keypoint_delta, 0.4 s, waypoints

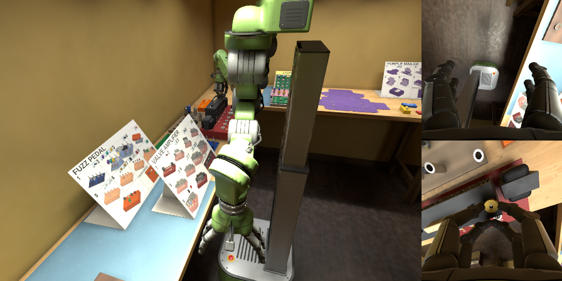R 57 532 1528, 3 100 -2, 61 0 79, 18, tips 18 -17 146, 18 17 147, -18 6 146, -18 -6 146. L 31 518 337, 0 100 0, -98 0 18, 126, tips 18 74 147, 18 -74 147, -18 -74 147, -18 74 147. Base. Camera 722, -2 51 86, 100 4 0

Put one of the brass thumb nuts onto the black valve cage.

R501501505512501492491501513t500498500i500502500m500503500r500497500 L500500500 B500500500
